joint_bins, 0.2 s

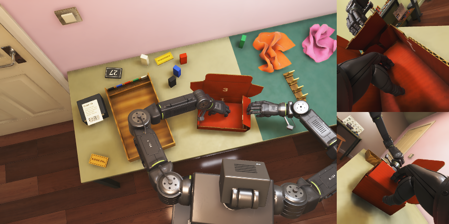R joints 55 59 -73 97 149 -51 -91, 458 -132 92, 1 59 -81, 1 81 59, 49, tips 13 9 104, 18 69 105, 4 70 105, -10 71 102, -23 73 92. L joints 72 36 -93 98 93 -45 -33, 466 25 14, 1 -1 -100, -5 100 -1, 63, tips 12 0 105, 18 -77 105, 3 -76 105, -11 -78 103, -23 -78 91. Torso joints 638. Base. Camera 0 159 1448, 30 7 -95, 10 -99 -5

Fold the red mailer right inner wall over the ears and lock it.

123 119 131 129 115 136 136 158 128 128 128 128 129 128 128 128 128 128 128 128 128 128 128 128 128 128 128 128 128 128 197 128 128 128 128 128 128 128 128 128 128 128 128 128 128 128 128 128 128 128
